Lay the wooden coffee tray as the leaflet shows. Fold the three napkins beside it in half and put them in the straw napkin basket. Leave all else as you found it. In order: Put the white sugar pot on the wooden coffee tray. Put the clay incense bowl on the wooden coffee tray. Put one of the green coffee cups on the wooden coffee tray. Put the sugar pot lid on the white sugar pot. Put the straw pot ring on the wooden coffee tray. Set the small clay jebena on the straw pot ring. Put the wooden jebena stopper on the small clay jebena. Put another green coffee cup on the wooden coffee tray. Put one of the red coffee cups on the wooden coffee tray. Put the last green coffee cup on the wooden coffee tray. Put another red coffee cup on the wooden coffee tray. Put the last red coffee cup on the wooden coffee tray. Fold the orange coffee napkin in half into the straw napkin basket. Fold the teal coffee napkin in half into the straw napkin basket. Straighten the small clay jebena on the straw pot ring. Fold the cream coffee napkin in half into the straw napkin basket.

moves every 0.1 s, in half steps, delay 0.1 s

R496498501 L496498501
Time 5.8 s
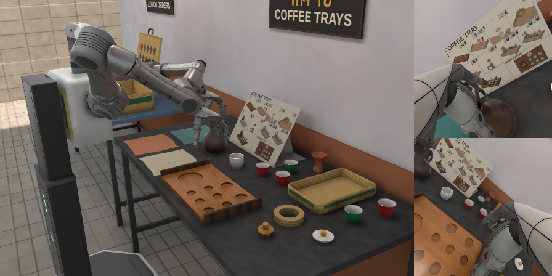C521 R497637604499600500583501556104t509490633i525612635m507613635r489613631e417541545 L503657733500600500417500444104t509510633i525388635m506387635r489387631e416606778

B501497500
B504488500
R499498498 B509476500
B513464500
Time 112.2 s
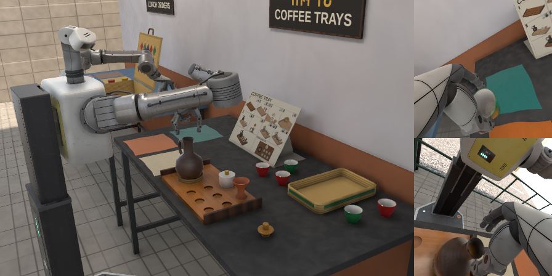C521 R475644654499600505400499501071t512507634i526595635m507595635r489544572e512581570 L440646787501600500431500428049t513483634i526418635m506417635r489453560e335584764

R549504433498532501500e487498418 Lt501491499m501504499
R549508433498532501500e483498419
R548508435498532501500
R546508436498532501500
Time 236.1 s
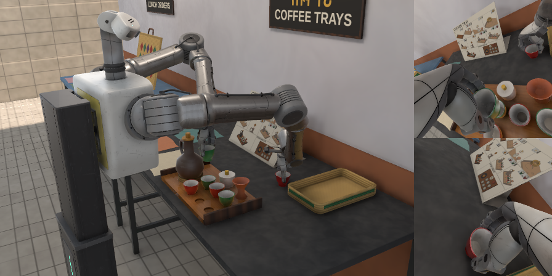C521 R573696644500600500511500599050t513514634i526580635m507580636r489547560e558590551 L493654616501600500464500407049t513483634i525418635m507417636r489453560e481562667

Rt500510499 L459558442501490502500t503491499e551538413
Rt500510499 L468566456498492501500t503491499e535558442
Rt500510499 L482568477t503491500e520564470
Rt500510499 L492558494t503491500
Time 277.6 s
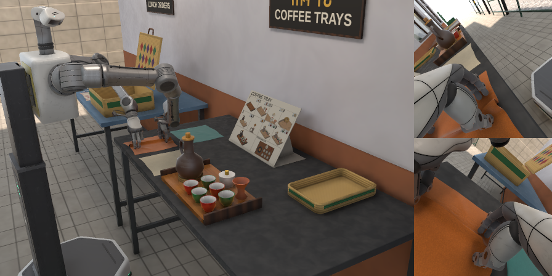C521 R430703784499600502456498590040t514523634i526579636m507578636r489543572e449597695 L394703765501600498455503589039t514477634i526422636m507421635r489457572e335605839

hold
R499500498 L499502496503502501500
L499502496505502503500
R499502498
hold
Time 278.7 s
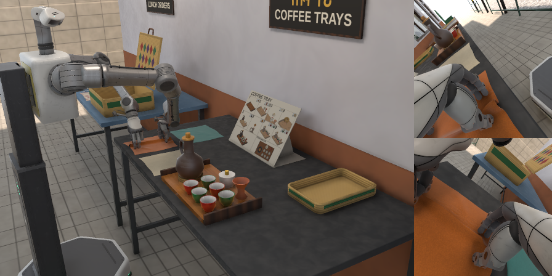C521 R430703784499600502456498590040t514523634i526579636m507578636r489543572e449597695 L394703764500600500456500590039t514477634i526422635m507421635r489457572e337603839

Rt500502500i500497500m500498500 Lt500498500i500501500m500502500
Rt501506500i500493500m500494500 Lt501495500i500505500m500506500
Rt501509500i500490500m500491500 Lt501491500i500508500m500509500
Rt502512500i500494500m500495500 Lt502490500i500511500m500511500
Rt501506500i500494500m500494500 Lt501487497i499508499m500506498r500500498
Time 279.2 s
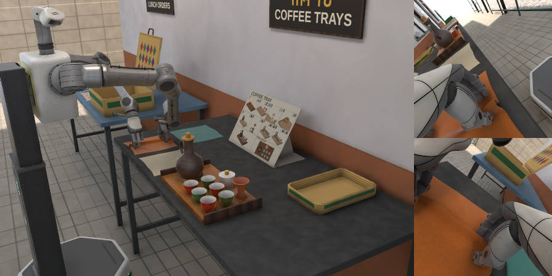C521 R431703784499600502456498590030t514526635i526571636m506572636r489543572e449597695 L394703764500600500456500590029t515471634i526424636m507428635r489457572e337603839

Rt501506500 Lt503470489i498518495m499513494r500500497
Rt501511497i499493498m500494498r500500499 Lt505458478i497525490m499520489r500500497
Rt503530490i498485495m500487494r500500497 L498502501t504467482i497520492m499517492r500500497
Rt505541482i497480492m499481491 L499500498t501480489i498514494m499510496r500500497
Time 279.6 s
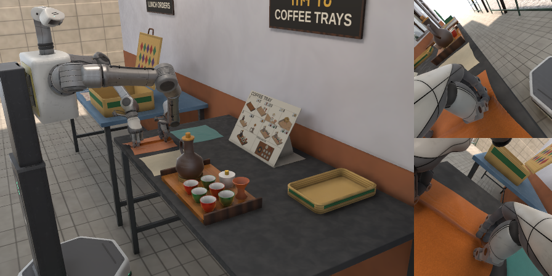C521 R430703784499600502456498590014t516535634i525564635m506566634r489543571e449597695 L394703765500600500456500590000t520446626i525439632m506446628r489456569e337604838

R499500498t502526488i498487495m499487494r500500497 L499500498t500485493i497513496m500502502r500500497
Rt501519492i498492497m499489496r500500497 L499502496t499491496i498511497m500498503r500500497
Rt500511496i498493498m500496499r500500497 L499504496t498497500i498508498m501496504r500500497
R499500498t500506498i499495499m501498500r500500497 Lt498503502i499506499m501494504r500499497
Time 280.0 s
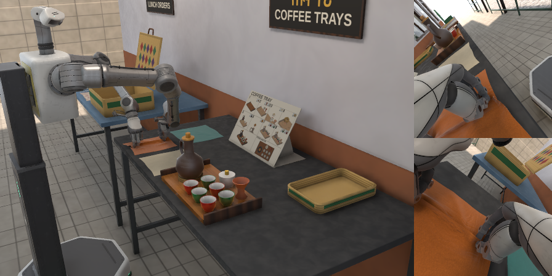C521 R430703784499600502456498590000t518544631i525560634m506560632r489543567e449598695 L394703765500600500456500590000t520445627i525438634m506449628r489456565e337604838

Rt499503500i500496500m501499501r500501497 L499504498t496520507i501494502m501482508r500501506
Rt499501500i500498500m500500501r500501497 L499498498i501493502m501482506r500501506
Rt499502500i500498500m500499501r500501497 Lt496519506i501491502m500488504r500501506
Rt500503499i500497499m500498500r500501497 Lt498511502i501492502m500496501r500499503
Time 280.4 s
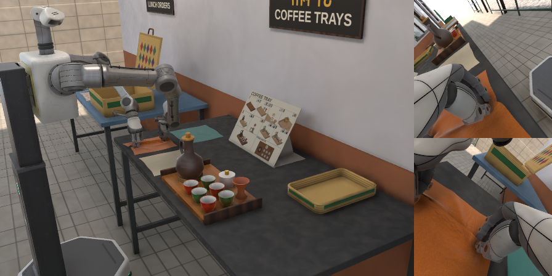C521 R430703784499600502456498590000t517543632i525559634m506560634r489544563e449598695 L394703765500600500456500590010t517461633i525435635m507433635r489457569e337603839

Rt500503500 Lt499506501
Rt500503499r500501499 Lt499505501i501495501
Rt500502500i500497500r500501499
Rt500501500m500499500r500501500 Lm500501500
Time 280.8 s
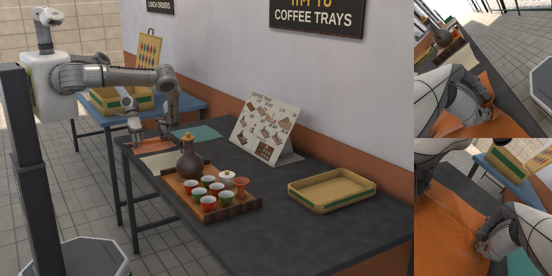C521 R430703784499600502456498590000t517543633i525559635m507559634r489546561e449598695 L394703765500600500456500590017t516466634i526433635m507432635r489456571e337603839

R499500496t499500500i500498500r500500501
Rr500499503
Rt499500500r500499504 Li500497501
Rt500499501i500499500m500500501r500499504 Lt500502500i500498501
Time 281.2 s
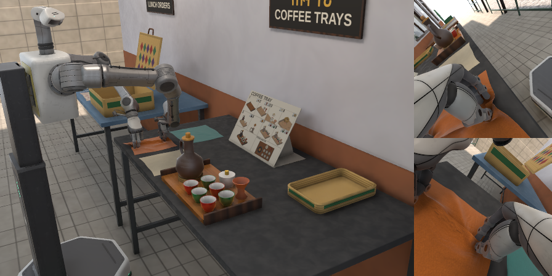C521 R430703784499600502456497590000t517542633i526558635m507559634r489545562e449598695 L394703765500600500456500590018t516466634i526432635m507433635r489456571e337603838

Rr500499503
Rr500499503
Li500498501
Rr500500502 Lt500500501
Rr500500502
Rt500501500i500498500m500499500 Lt500499500i500502500m500502500
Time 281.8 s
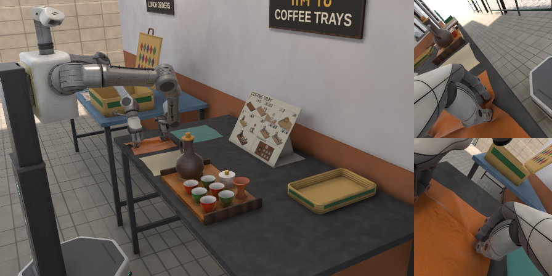C521 R430703784499600502456498590000t517542634i526558635m507559635r489544568e449598695 L394703765500600500456500590018t516467635i525433636m507433635r489456571e337603839

Rt500506498i499496498m500496498 Lt501495500i500506500m500505500
Rt501512496i498493497m499493497r500500497 Lt501492499i500507499m500505500
Rt501516494i498491496m499492496 Li500508499m500505500
Rt501516494i498490497 Lt501494500i500503499m500505500
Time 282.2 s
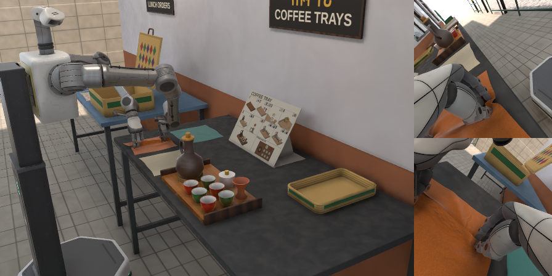C521 R430703784499600502456498590000t517543634i526558635m507558635r489544567e449598695 L394703764500600500456500590009t516462635i526435636m507438635r489456571e337603839

Rt501515494r500501497 Lt501495500m500505500
Rt501516494 Lt501494500m500505500
Rt501516494m500492496r500501497 Lt501493499m500506499
Rt501516494r500501497 Lt501493500m500506500
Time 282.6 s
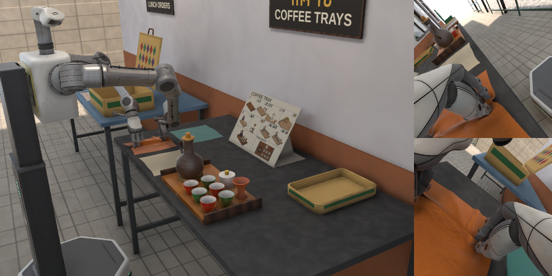C521 R430703784499600502456498590000t517542634i526557636m506558635r489545564e449598695 L394703765500600500456500590002t517459635i526437636m507444636r489456571e337603839

Rt502516494 Lt501492500
Rt502516494r500501498 Lt501493498i499503499m500501499
Rt502516494 L499504496t502486495i499508498m499505497r500500498
Rt502516494 Lt503479492i498511497m499509495r500500497
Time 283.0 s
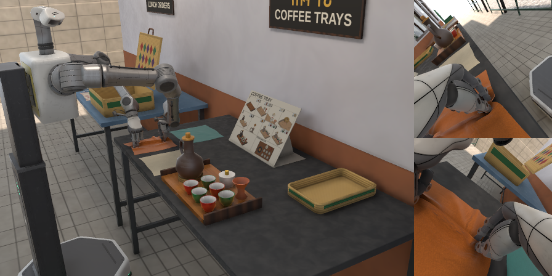C521 R430703784499600502456498590000t517542634i526557636m507558635r489546561e449598695 L394703765500600500456500590000t517456636i526439635m507447636r489456571e337603839

Rt502516494 Lt503479491i498510497m499510495r500500497
Rt502516494 Lt502480492r500500497
Rt502516494 Lt502480492r500500497
Rt502516494 Lt502480492r500500497
Rt502516494 Lt502480492r500500497
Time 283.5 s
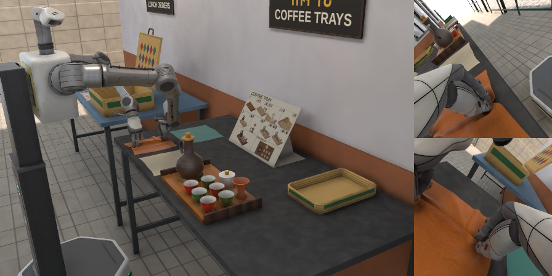C521 R430703784499600502456498590000t517542634i526557636m507558635r489546561e449598695 L394703765500600500456500590000t518454635i525442635m507450634r490456567e337603838

Rt502516494 Lt502480492r500499497
Rt502516494 Lt502480492r500499497
Rt502516494 Lt502480492r500499497
Rt502516494 Lt502480492
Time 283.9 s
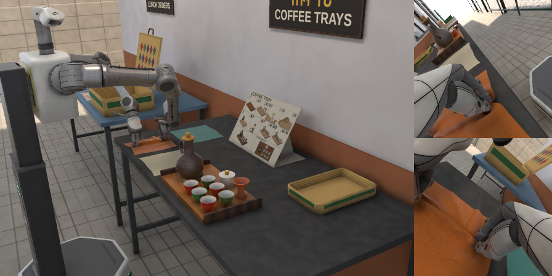C521 R430703784499600502456498590000t517542634i526557636m507558635r489546561e449598695 L394703765500600500456500590000t518454635i525442635m507450634r489455563e337603838

Rt502516494 Lt502480492r499499498
Rt502516494 Lt502480492
R499498496t502516494 L499498496t502480492r500498499
R499492496t502516494 L499494496t502480492
R499486496t502516494 L499486496t502480492
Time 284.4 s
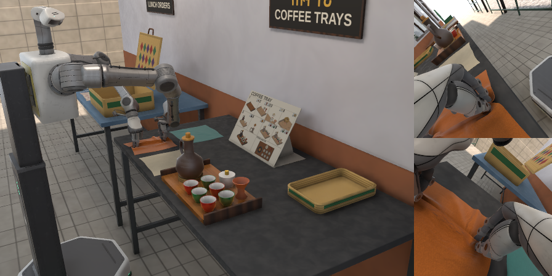C521 R430703784499600502456498590000t517542634i526557636m507558635r489546561e449597695 L394703765500600500456500590000t518454635i525442635m507450634r489454560e337603838

R499478498t502516494 L497480499t502480492
R499472498t502516494 L497474497t502480492
R497468499t501516494 L499468496t502480492
R499464498t501516494 L499464498t502480492
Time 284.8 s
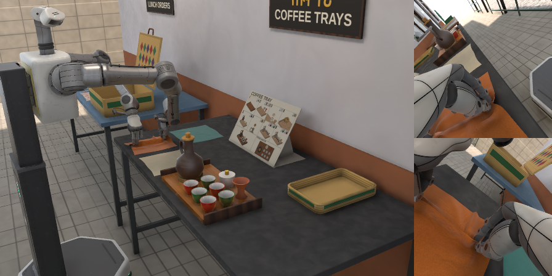C521 R430699784499600502456498590000t517542634i526556636m507557635r489546561e449594694 L394699765500600500456500590000t518454635i525442635m507450634r489453560e337600839

R499462496t501516494 L499462498t502480492
R499460498t501516494 L499460498t502480492
R499462498t501516494 L499462496t502480492
R499462498t501516494 L499462496t502480492
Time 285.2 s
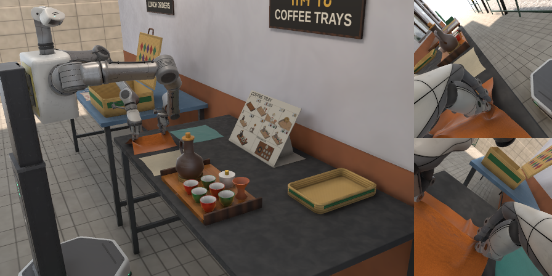C521 R430692784499600502456498590000t517542634i526556636m507557635r489546561e450587694 L394691765500600500456500590000t518454635i525442635m507450634r489453560e337593840

R499462498t501516494 L499462498t502480492
R497460499t501516494 L499460498t502480492
R497460499t501516494 L499462496t502480492
R497462497t501516494 L497462497t502480492
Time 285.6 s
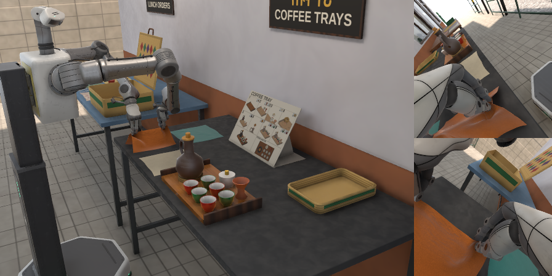C521 R431684784499600502456498590000t517542634i526556636m507557635r489546561e450579693 L394684765500600500456500590000t518454635i525442635m507450634r489453560e336587841

R499462498t501516494 L497462499t502480492
R499464496t501516494 L499464498t502480492
R499468498t501516494 L499468496t502480492
R499474498t501516494 L499474496t502480492
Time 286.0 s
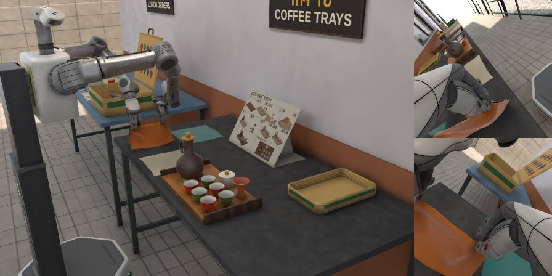C521 R430676784499600502456498590000t517542634i526556636m507557635r489546561e450572693 L394676765500600500456500590000t518454635i525442635m507450634r489453560e335581841

R499478498t501516494 L499480498t502480492
R499484496t501516494 L499484498t502480492
R499488498t501516494 L499488496t502480492
R499492498t501516494 L499492496t502480492
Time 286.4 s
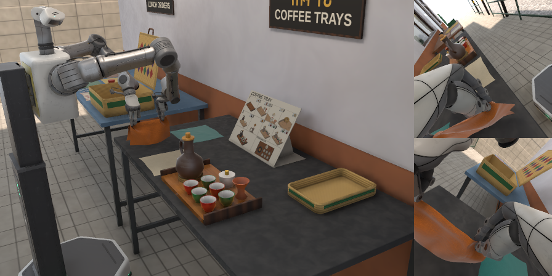C521 R430672784499600502456498590000t517542634i526556636m507557635r489546561e449569692 L394672765500600500456500590000t518454635i525442635m507450634r489453560e334578841

Rt501516494 Lt502480492
Rt501516494 Lt502480492
Rt501516494 Lt502480492
Rt501516494 Lt502480492
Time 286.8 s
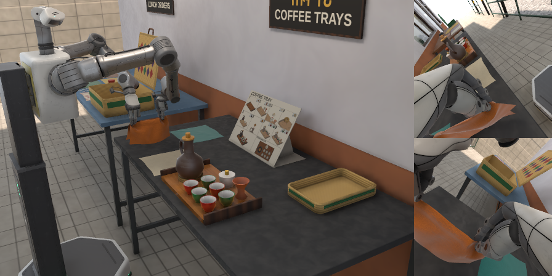C521 R430671784499600502456498590000t517542634i526556636m507557635r489546561e449568692 L394671765500600500456500590000t518454635i525442635m507450634r489453560e334578841

Rt501516494 Lt502480492
Rt501516494 Lt502480492
Rt501516494 Lt502480492
Rt501516494 Lt502480492
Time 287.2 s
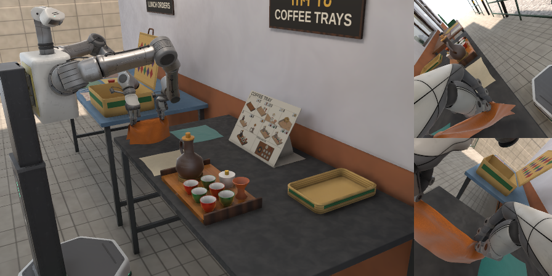C521 R430671784499600502456498590000t517542634i526556636m507557635r489546561e449568692 L394671765500600500456500590000t518454635i525442635m507450634r489453560e334578841

Rt501516494 Lt502480492
Rt501516494 Lt502480492
Rt501516494 Lt502480492
Rt501516494 Lt502480492
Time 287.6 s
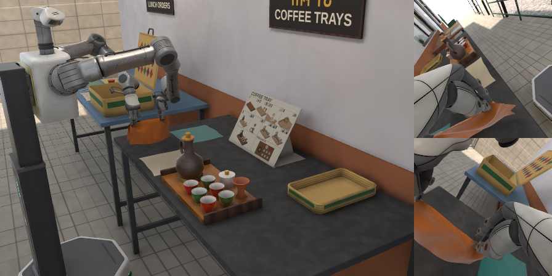C521 R430671784499600502456498590000t517542634i526556636m507557635r489546561e449568692 L394671765500600500456500590000t518454635i525442635m507450634r489453560e334578841

Rt501516494 Lt502480492
Rt501516494 Lt502480492
Rt501516494 Lt502480492
Rt501516494 Lt502480492
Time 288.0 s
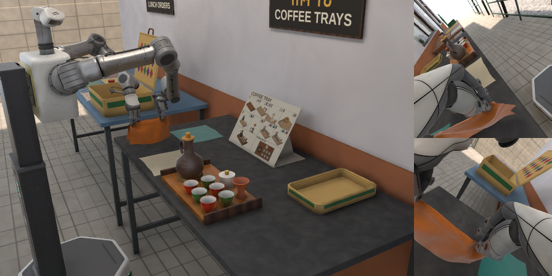C521 R430671784499600502456498590000t517542634i526556636m507557635r489546561e449568692 L394671765500600500456500590000t518454635i525442635m507450634r489453560e334578841

Rt501516494 Lt502480492
Rt501516494 Lt502480492
Rt501516494 Lt502480492
R503494495t501516494 L503496495t502480492
R508488493t501516494 L508490493t502480492
R519482487t501516494 L519482487t502480492
R528476482t501516494 L528476482t502480492
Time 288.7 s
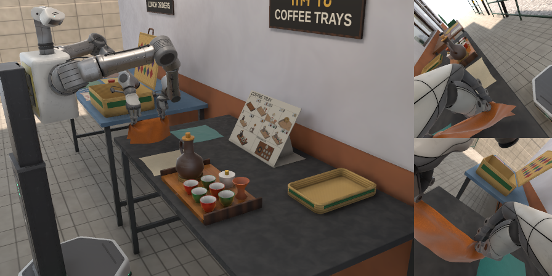C521 R432670783499600502456498590000t517542634i526556636m507557635r489546561e449567692 L395670764500600500456500590000t518454635i525442635m507450634r489453560e335577841

R535470478498498501500t501516494 L535470478500498500500t502480492
R540466476t501516494 L540466476t502480492
R542464475t501516494 L544464475500498500500t502480492
R542462473497498499500t501516494 L544462475t502480492
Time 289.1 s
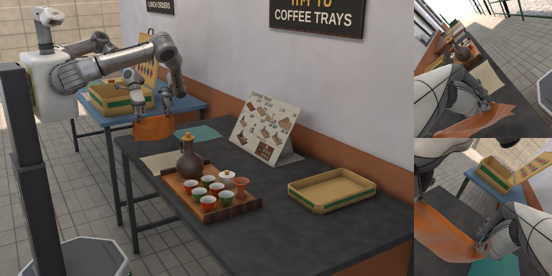C521 R440664779499600502455498589000t517542634i526556636m507557635r489546561e450563688 L403664760500600500455500589000t518454635i525442635m507450634r489453560e341574838

R544460473t501516494 L544462475t502480492
R544462475t501516494 L542462475499498498500t502480492
R540466476t501516494 L540466476t502480492
R533468480t501516494 L535470478t502480492
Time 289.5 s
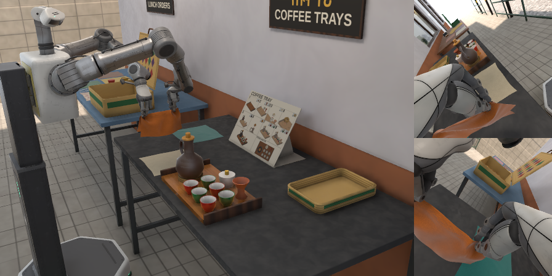C521 R449656774500600501454499589000t517542634i526556636m507557635r489546561e450557682 L413656755500600499454500589000t518454635i525442635m507450634r489453560e348570834

R526474483t501516494 L528476484502498499500t502480492
R519482487497498499500t501516494 L520482489t502480492
R512488492t501516494 L510488492t502480492
R503494497t501516494 L503494495t502480492
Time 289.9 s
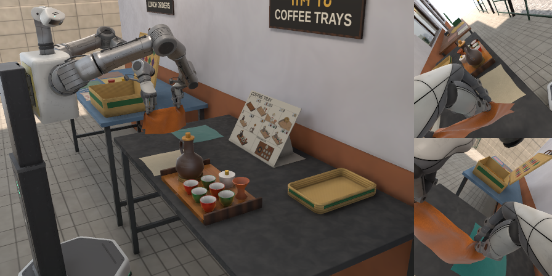C521 R455651771500600500454500589000t517542634i526556636m507557635r489546561e450554679 L419652752500600500453500588000t518454635i525442635m507450634r489453560e353567830

Rt501516494 Lt502480492
Rt501516494 Lt502480492
Rt501516494 Lt502480492
Rt501516494 Lt502480492
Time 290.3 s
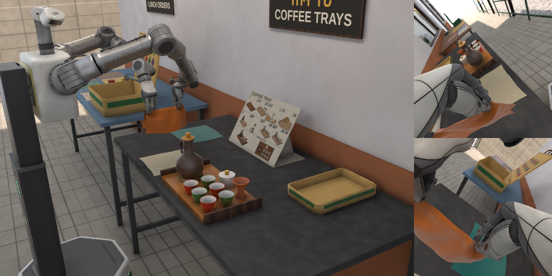C521 R455651771500600500454500589000t517542634i526556636m507557635r489546561e450554679 L419651752500600500453500588000t518454635i525442635m507450634r489453560e353567829

Rt501516494 Lt502480492 B501498500
Rt501516494 Lt502480492 B502494500
Rt501516494 Lt502480492 B503489500
Rt501516494 Lt502480492 B505484500
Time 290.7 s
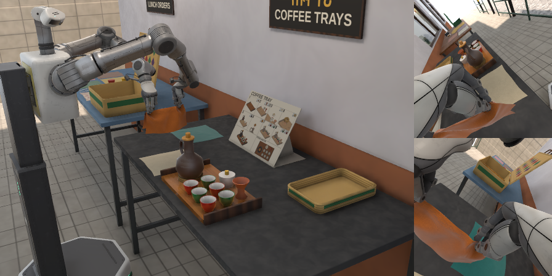C521 R456651770500600499453501589000t517542634i526556636m507557635r489546561e451554678 L420651751500600500453500588000t518454635i525442635m507450634r489453560e354567829

Rt501516494 Lt502480492 B507478500
Rt501516494 Lt502480492 B509472501
Rt501516494 Lt502480492 B510467501
Rt501516494 Lt502480492 B512463500
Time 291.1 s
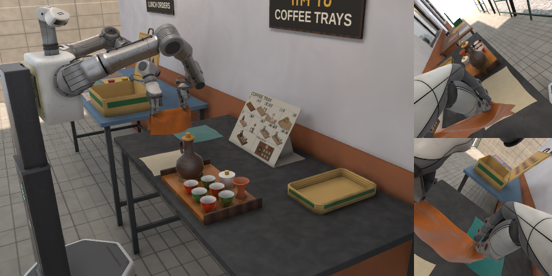C521 R464651764500600500453501588000t517542634i526556636m507557635r489546561e458554673 L428651744500600500453500588000t518454635i525442635m507450634r489453560e361567823

Rt501516494 Lt502480492 B513458500
Rt501516494 Lt502480492 B515454500
Rt501516494 Lt502480492 B516450501
Rt501516494 Lt502480492 B517446501
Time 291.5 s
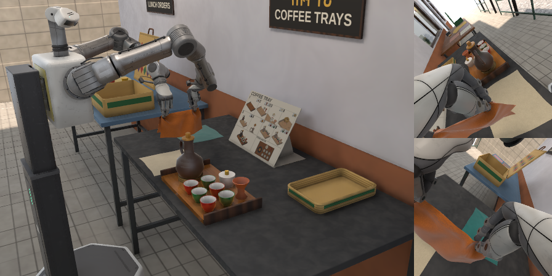C521 R479651752500600500453500588000t517542634i526556636m507557635r489546561e472554661 L443651732500600500453500588000t518454635i525442635m507450634r489453560e375567812

Rt501516494 Lt502480492 B518442501
Rt501516494 Lt502480492 B520439500
Rt501516494 Lt502480492 B521436500
Rt501516494 Lt502480492 B521433500
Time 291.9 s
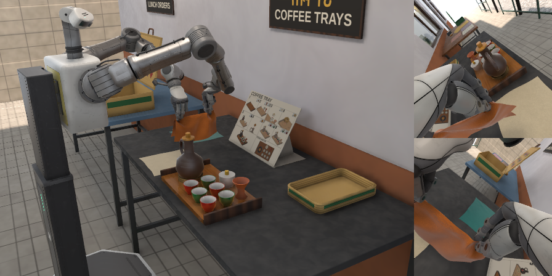C521 R499651735500600500453500588000t517542634i526556636m507557635r489546561e492554646 L463651716500600500453500588000t518454635i525442635m507450634r489453560e394567796

Rt501516494 Lt502480492 B521432501
Rt501516494 Lt502480492 B522430501
Rt501516494 Lt502480492 B523429500
Rt501516494 Lt502480492 B523427500
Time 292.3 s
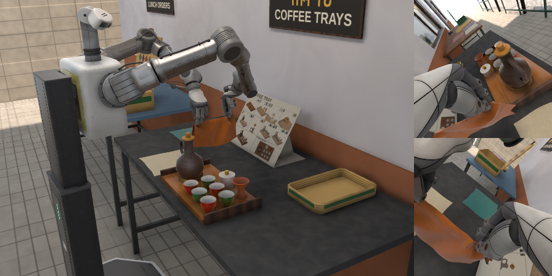C521 R523651716500600500453500588000t517542634i526556636m507557635r489546561e515554627 L487651697500600500453500588000t518454635i525442635m507450634r489453560e417567777

Rt501516494 Lt502480492 B523426501
Rt501516494 Lt502480492 B523427501
Rt501516494 Lt502480492 B523427500
Rt501516494 Lt502480492 B523429500
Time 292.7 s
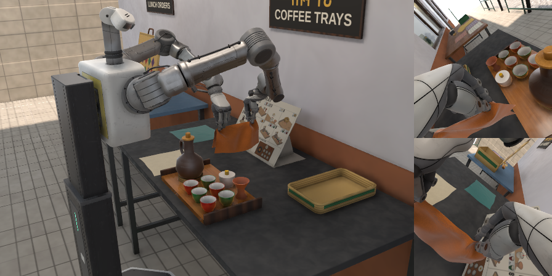C521 R548651696500600500453500588000t517542634i526556636m507557635r489546561e541554607 L512651677500600500453500588000t518454635i525442635m507450634r489453560e443567757

Rt501516494 Lt502480492 B523430501
Rt501516494 Lt502480492 B522431501
Rt501516494 Lt502480492 B521432501
Rt501516494 L497498499t502480492 B521435500
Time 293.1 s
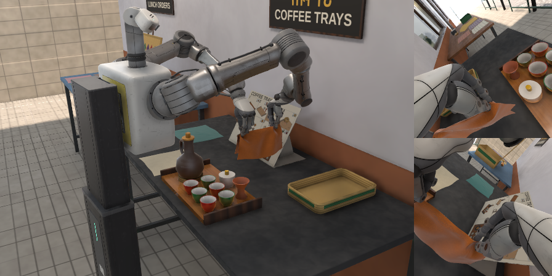C521 R572651677500600500453500588000t517542634i526556636m507557635r489546561e565554587 L536651658500600500453500588000t518454635i525442635m507450634r489453560e467567737

Rt501516494 Lt502480492 B520437500
Rt501516494 Lt502480492 B519440500
Rt501516494 Lt502480492 B518444501
Rt501516494 Lt502480492 B517448501
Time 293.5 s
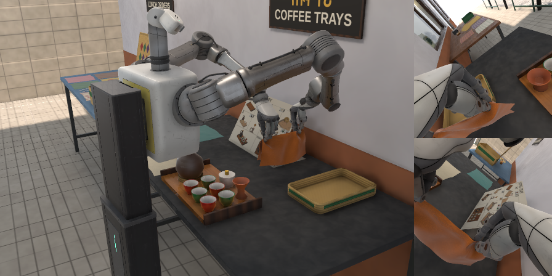C521 R594651660500600500453500588000t517542634i526556636m507557635r489546561e587554570 L558651640500600500453500588000t518454635i525442635m507450634r489453560e488567720

R496498501500500500500t501516494 Lt502480492 B515451501
R496498501t501516494 Lt502480492 B514456500
Rt501516494 Lt502480492 B512461500
Rt501516494 Lt502480492 B511465500
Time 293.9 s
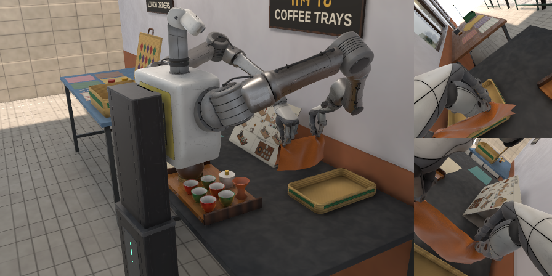C521 R610651647500600500453500588000t517542634i526556636m507557635r489546561e604554557 L574651627500600500452500588000t518454635i525442635m507450634r489453560e505567706

Rt501516494 Lt502480492 B509470500
Rt501516494 Lt502480492 B508475500
Rt501516494 Lt502480492 B506481500
Rt501516494 Lt502480492 B505486501
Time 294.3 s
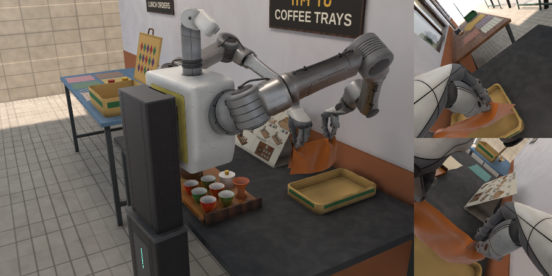C521 R620651639500600500452500588000t517542634i526556636m507557635r489546561e615554548 L584651619500600500452500588000t518454635i525442635m507450634r489453560e516567697

Rt501516494 Lt502480492 B503492500
Rt501516494 Lt502480492
Rt501516494 Lt502480492
Rt501516494 Lt502480492
